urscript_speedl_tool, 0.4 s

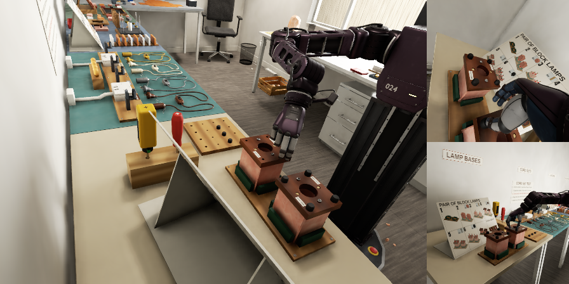R 224 369 512, 0 100 -1, -41 -1 -91, 29, tips 12 18 105, 20 60 105, 6 60 105, -8 34 56, -18 33 49. Base. Camera 519, 6 57 82, 99 -10 0

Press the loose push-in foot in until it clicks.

speedl(in_tool([0.002, -0.001, 0.010, 0.00, 0.00, 0.00]), a=5)
rq_move(166)
set_thumb([0.000, 0.000, 0.000])
set_index([0.000, 0.000, 0.000])
set_middle([0.000, 0.000, 0.000])
set_ring([0.000, 0.000, 0.000])
set_little([0.000, -0.003, 0.004])
set_base([0.000, 0.000, 0.000])
